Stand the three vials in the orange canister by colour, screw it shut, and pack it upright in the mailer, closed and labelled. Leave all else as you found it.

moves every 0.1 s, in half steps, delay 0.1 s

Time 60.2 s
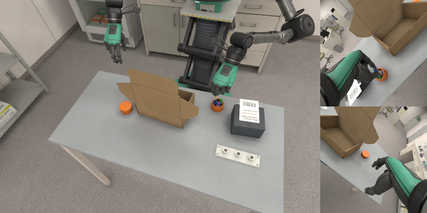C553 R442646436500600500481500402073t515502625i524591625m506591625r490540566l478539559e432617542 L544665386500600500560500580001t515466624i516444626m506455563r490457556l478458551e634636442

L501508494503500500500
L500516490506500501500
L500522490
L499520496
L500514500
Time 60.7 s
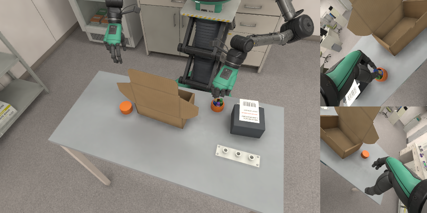C553 R442646436500600500481500402073t515502625i524591625m506591625r490540566l478539559e432617542 L544667384500600502560498580001t515466624i516444626m506455563r490457556l478458551e633636442

hold
hold
hold
L500512500
L500526500
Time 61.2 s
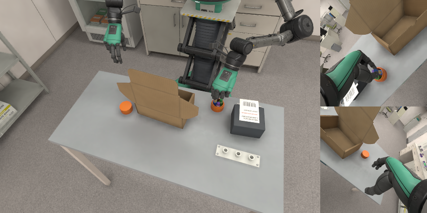C553 R442646436500600500481500402073t515502625i524591625m506591625r490540566l478539559e432617542 L544669384500600502560498580001t515466624i516444626m506455563r490457556l478458551e633636442

L500530500
L500520500
L500510500
hold
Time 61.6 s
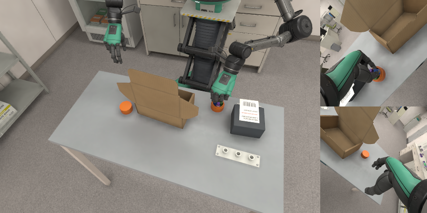C553 R442646436500600500481500402073t515502625i524591625m506591625r490540566l478539559e432617542 L544674384500600502560498580001t515466624i516444626m506455563r490457556l478458551e633638444

hold
R498512477499504496500 Lt501494498i501506498
R498524452497508490500 Lt500501500i500501500
R497538428495512486500 Li500499500
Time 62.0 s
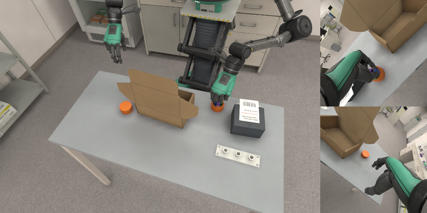C553 R442647435501600500481500402073t515502625i524591625m506591625r490540566l478539559e432618541 L544674384499600502560499580001t515466624i516444626m506455563r490457556l478458551e633638444

R495544415493516483500 Lt500501500i500498500
R495548407493518483500 Lt500502500i500497500
R494550406492518481500 L502496499t500503500i499497500
R494550406492518481500 L505474496500494500500t500508500i499490500m500500502r500502504l500501503
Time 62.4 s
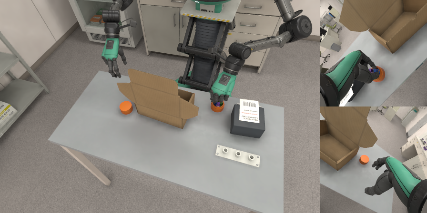C553 R441655419512599495471499404073t515502625i524591625m506591625r490540566l478539559e437628527 L544675384500600502560498580005t515468624i516442626m506455563r490457556l478458551e633638444

R494550406492518481500 L510450490500484500500t500508500i499490500m500501507r500501503
R493546409493518483500 L523440471498466501500t500505500m500500505r500502507l501502506
R495544415494516485500 L538444453497450500500m500500503
R495536432493514487500 L550452437499440498500m500502504r500500504l500500503
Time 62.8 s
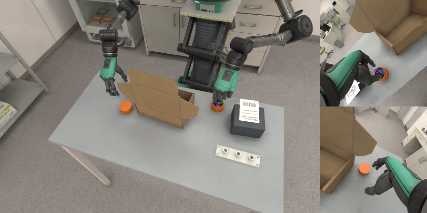C553 R440665400524596489460500408073t515502625i524591625m506591625r490540566l478539559e444633511 L546667382499600502551499586017t515476624i515432626m507456568r490458560l478460554e632637442

R497528451494510492500 L555456426499440498500m500502504r500500502l500500502
R497516475496506495500 L558464419499442498500m500501504r500500502l500500502
L556472417499444498500
R499500498 L555482416499446498500m500499502r500500502e468486466
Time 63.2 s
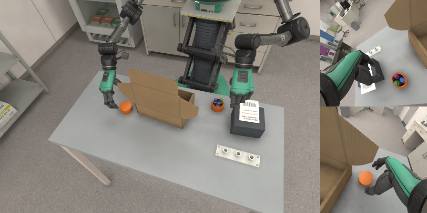C553 R440671389530594485454500411073t515502625i524591625m506591625r490540566l478539559e449633502 L557658367499600501512499599017t515476624i515430626m507458572r490459564l478461558e628636438

L552488418498448497500r500501501
L544496431498456497500
L531500448499466498500l500500501
R501498502 L516502471499482498500
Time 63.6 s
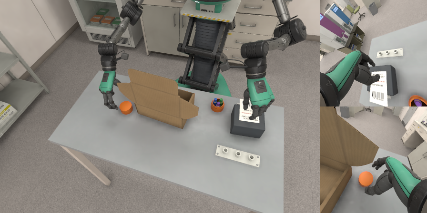C553 R440671388530594484453500411073t515502625i524591625m506591625r490540566l478539559e450633502 L567656351499600501477499597017t515476624i515430626m507457574r490460566l478461559e621633432

hold
hold
L501498502
hold
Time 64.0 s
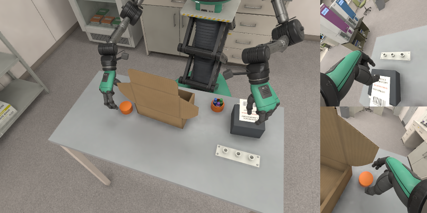C553 R440671389530594484453500411073t515502625i524591625m506591625r490540566l478539559e449634502 L569656348500600501469500595017t515476624i515430626m507457574r490460566l478461560e619633430

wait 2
Lt500504501i500495501m499500505
Lt500515502i502483502m499496521
Lt500527501i505473501m498475543
Lt500531498i507474498m499451546
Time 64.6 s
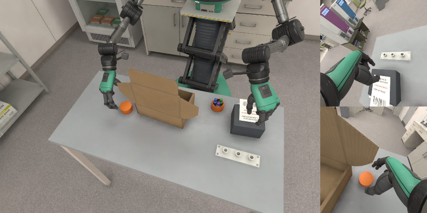C553 R440671389530594484453500412073t515502625i524591625m506591625r490540566l478539559e450634502 L569656348500600500470500595024t515480626i515424627m506457580r490460566l478461560e619633430

Lt500523496i506480496m499440529
Lt500512497i504489497m502459510
Lm502479500
hold
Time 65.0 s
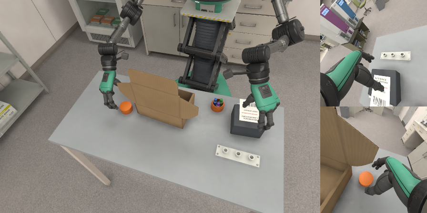C553 R440671389530594484453500412073t515502625i524591625m506591625r490540566l478539559e450634502 L569656348500600500470500595096t515510623i522399626m505400626r490460566l478461560e619633430

hold
R504516495t500501500i499499500
R509534491t500504500i499498500m500497500
R513544491t500501500i500499500m500499500
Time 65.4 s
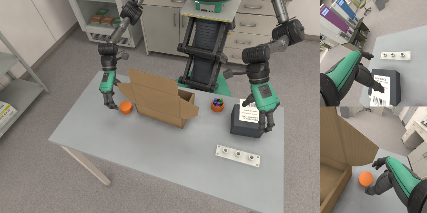C553 R440672388530594484453500412073t515503625i524591625m506591625r490540566l478539559e450634501 L569656348500600500470500595096t515512623i523394624m506394625r490460566l478461560e619633430

R514540492
R513532493i500501500m500501500
R508524497
R504512499
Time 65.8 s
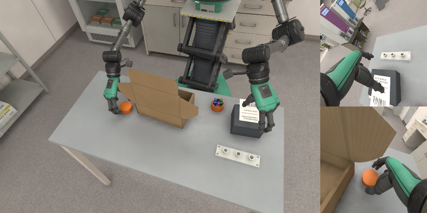C553 R443680387531594484454500411070t515504625i524590625m506589625r490540566l478539559e453635500 L569656348500600500470500595096t515512623i523394624m506394625r490460566l478461560e619633430

hold
hold
Rt500501500i500498500m500497500
Rt500504500i500496500m500495500
Ri500495500
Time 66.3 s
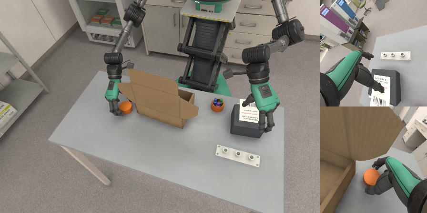C553 R443681386530594484453500411071t515504625i524590625m506589625r490540566l478539559e453636500 L569656348500600500470500595096t515512623i523394624m506394625r490460566l478461560e619633430

Ri500495500m500495500
Rt500503500i500495500m500495500
Rt500503500i500495500m500495500
Rt500504500i500495500m500495500
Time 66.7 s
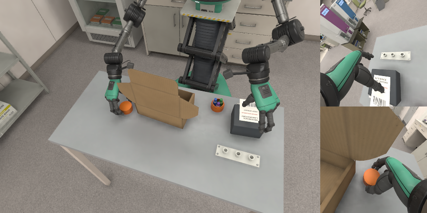C553 R443681386530594484453500412061t515508625i523584625m506583625r490540566l478539559e453636500 L569656348500600500470500595096t515512623i523394624m506394625r490460566l478461560e619633430

Rt500504500i500495500m500495500
Rt500504500i500495500m500495500
Rt500499500i500499500m501500500
Rt501513499i500494499m500495499r500500499l501500499
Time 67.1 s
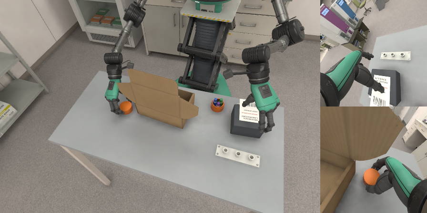C553 R443681386530594484453500412053t515510625i524578626m506578625r490540566l478539559e453636500 L569656348500600500470500595096t515512623i523394624m506394625r490460566l478461560e619633430

Rt502528495i499488498m500489497r500500497l501500497
Rt503539491i498482497m499483495
Rr500500497
Rt503538490i498479496m500480494r500500497l501501497
hold
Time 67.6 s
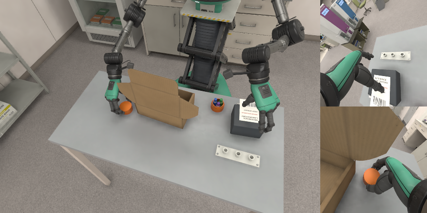C553 R443681386530594484453500412050t515513624i523578626m506578625r490540563l479539557e453636500 L569656348500600500470500595096t515512623i523394624m506394625r490460566l478461560e619633430

Rr500500497
Rr500500497l500500498
R498494501
R494472509500498500500
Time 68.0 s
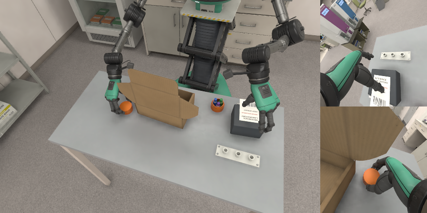C553 R443681386530594484453500412049t515513625i524577626m507577625r490540560l479540554e453636500 L569656348500600500470500595096t515512623i523394624m506394625r490460566l478461560e619633430

R489446523500496500500t503539489r500501498l500501498
R493432552500486500500
R505432575500476500500
R528436583500470500500r499501499l500501499e458488572
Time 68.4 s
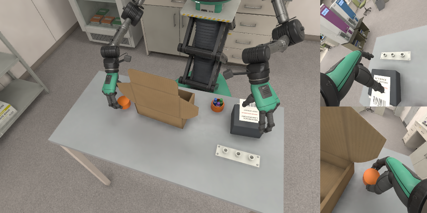C553 R442673391531594485457500410049t515513625i524577626m507577625r491540557l479540552e449635504 L569656348500600500470500595096t515512623i523394624m506394625r490460566l478461560e619633430

R551438574500468500500
R575446557502470499500
R594456538502472499500r500502500
R607464522500476497500
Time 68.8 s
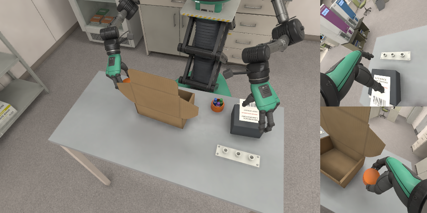C553 R451661406532594491476499403049t515513625i524578626m507577625r490541556l478541551e443633517 L569656348500600500470500595096t515512623i523394624m506394625r490460566l478461560e619633430

R613470510500478497500
R616476503502480499500
R615480499502482499500
R614484494502482499500
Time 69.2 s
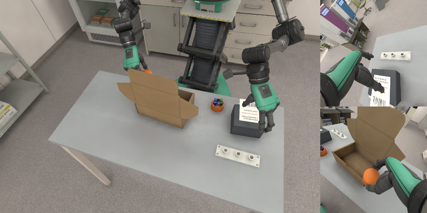C553 R473655409534594496491499400049t515513625i524578626m507577625r490543556l478541551e445635515 L569656348500600500470500595096t515512623i523394624m506394625r490460566l478461560e619633430

R615488489500480500500
R613494483500478500500
R614500477499478498500
R611506472500480500500
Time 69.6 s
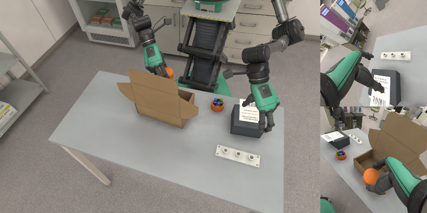C553 R495652407534594501504500400049t515513625i524578626m507577625r490543556l478541551e451637506 L569656348500600500470500595096t515512623i523394624m506394625r490460566l478461560e619633430

R609512466500478500500
R606520458500478500500
R603526455499476498500
R600530450499476498500
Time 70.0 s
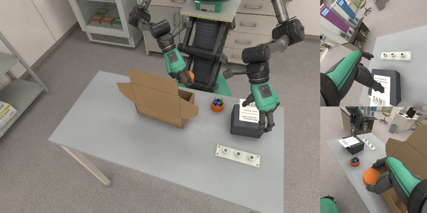C553 R517655400533594507519500402049t515513625i524578626m507577625r490543556l478541551e461638493 L569656348500600500470500595096t515512623i523394624m506394625r490460566l478461560e619633430

R596534448499476498500
R592538446500478500500
R586538448498478501500e564466442
R570532454497482500500e549458448
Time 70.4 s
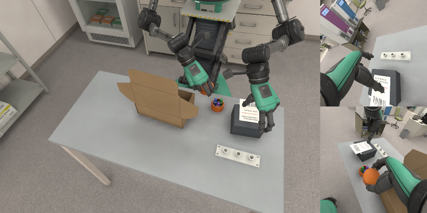C553 R537661390532594513536501407049t515513625i524578626m507577625r490543556l478541551e475635480 L569656348500600500470500595096t515512623i523394624m506394625r490460566l478461560e619633430

R548526463497486500500e534460458
R524514478e521476478
Re507492493
hold
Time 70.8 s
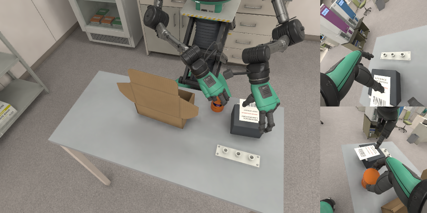C553 R548667383530594516546501411049t515513625i524578626m507577625r490543556l478541551e484627471 L569656348500600500470500595096t515512623i523394624m506394625r490460566l478461560e619633430

hold
hold
R500514500e494498499
R498528501e492496499
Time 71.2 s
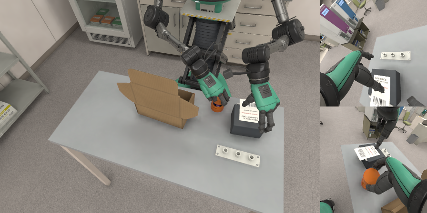C553 R548667383530594515545500411049t515513625i524578626m507577625r490543556l478541551e483627471 L569656348500600500470500595096t515512623i523394624m506394625r490460566l478461560e619633430

R497534502e492496499
R498526501e494496499
R500520500e499496498
R500516500e499496498
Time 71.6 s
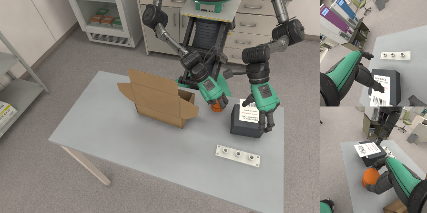C553 R548673383530594515545500411049t515513625i524578626m507577625r490543556l478541551e482626471 L569656348500600500470500595096t515512623i523394624m506394625r490460566l478461560e619633430

hold
hold
hold
hold
